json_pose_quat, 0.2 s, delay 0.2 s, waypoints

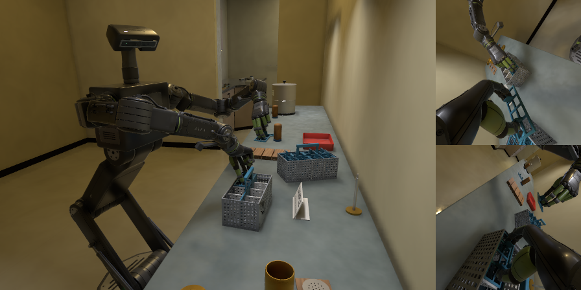R 493 40 111, 34 5 -94, -13 99 1, 60, tips 14 8 124, 23 83 125, 6 83 125, -10 43 56, -22 42 51. L 476 291 211, 34 3 -94, -11 99 0, 54, tips 15 -13 125, 23 -81 126, 6 -81 125, -11 -43 56, -22 -42 51. Base. Camera 879 -881 530, -45 84 -29, 88 47 -3
{"right": {"position": [0.493, 0.040, 0.111], "rotation": [0.175, -0.066, 0.982, 0.015], "gripper": 0.060, "thumb": [0.014, 0.008, 0.124], "index": [0.023, 0.083, 0.125], "middle": [0.006, 0.083, 0.125], "ring": [-0.010, 0.043, 0.056], "little": [-0.022, 0.042, 0.051]}, "left": {"position": [0.476, 0.291, 0.211], "rotation": [0.171, -0.056, 0.984, 0.008], "gripper": 0.054, "thumb": [0.015, -0.013, 0.125], "index": [0.023, -0.081, 0.126], "middle": [0.006, -0.081, 0.125], "ring": [-0.011, -0.043, 0.056], "little": [-0.022, -0.042, 0.051]}, "base": [0.000, 0.000, 0.000]}

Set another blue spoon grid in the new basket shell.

{"right": {"position": [0.488, 0.040, 0.135], "rotation": [0.175, -0.066, 0.982, 0.012], "gripper": 0.079, "thumb": [0.015, 0.000, 0.124], "index": [0.024, 0.094, 0.126], "middle": [0.006, 0.093, 0.125], "ring": [-0.010, 0.041, 0.061], "little": [-0.022, 0.040, 0.056]}, "left": {"position": [0.476, 0.292, 0.211], "gripper": 0.039, "thumb": [0.016, -0.036, 0.121], "index": [0.023, -0.069, 0.124], "middle": [0.006, -0.070, 0.123], "ring": [-0.010, -0.042, 0.056], "little": [-0.021, -0.042, 0.051]}}
